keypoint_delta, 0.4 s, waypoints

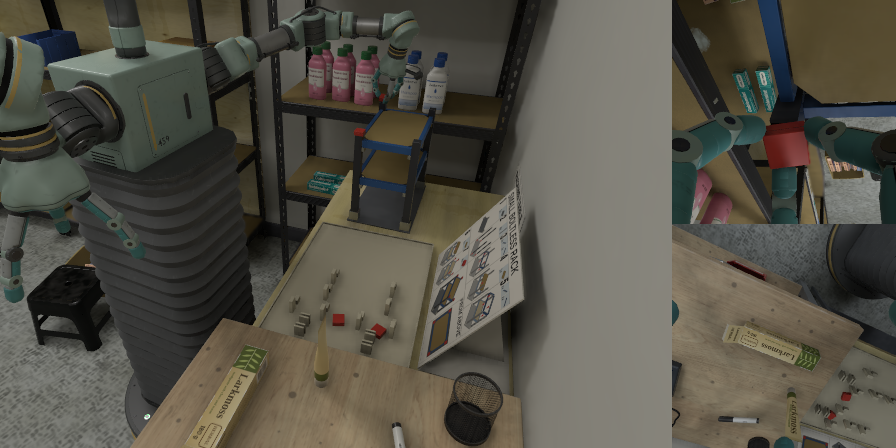R -344 363 446, 0 100 0, 39 0 92, 142, tips 0 -82 147, 71 41 147, -71 41 147. L 180 450 1436, -12 96 26, 2 27 -96, 30, tips 0 23 146, 20 -11 146, -19 -11 146. Base. Camera 781, 2 57 82, 100 -3 0

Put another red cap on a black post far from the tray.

R500500500500500500500500500t500500500m500500500 L504509495494494523495499494t500493497i489506495m509505496 B500500500
